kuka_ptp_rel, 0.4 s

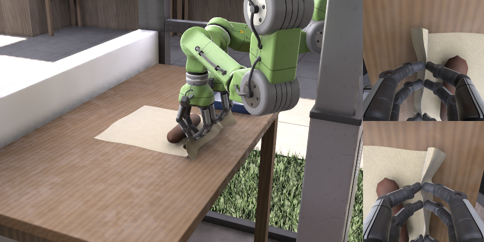R joints -39 -45 41 103 137 124 -4, 247 -63 861, 0 0 -100, -100 0 0, 0, tips 18 -10 145, 18 6 144, -18 8 144, -18 -8 144. L joints -37 -38 28 112 134 128 -9, 248 73 861, 0 0 -100, 100 0 0, 0, tips 18 10 145, 18 -6 143, -18 -7 144, -18 8 144. Torso joints 800. Base. Camera -241 1179 1406, 40 -83 -39, -90 -44 0

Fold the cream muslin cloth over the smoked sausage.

R: PTP_REL {A1 11.64, A2 9.20, A3 13.46, A4 -20.56, A5 -9.72, A6 20.99, A7 -24.89}
R: SET_thumb({thumb_x 0.0, thumb_y 1.1, thumb_z -0.2})
R: SET_ring({ring_x 0.0, ring_y 0.9, ring_z -0.5})
L: PTP_REL {A1 11.09, A2 7.77, A3 15.56, A4 -21.14, A5 -13.11, A6 23.67, A7 -27.27}
L: SET_index({index_x 0.0, index_y 1.2, index_z -0.3})
L: SET_middle({middle_x 0.0, middle_y 1.1, middle_z -0.5})
L: SET_ring({ring_x 0.0, ring_y -1.2, ring_z -0.5})
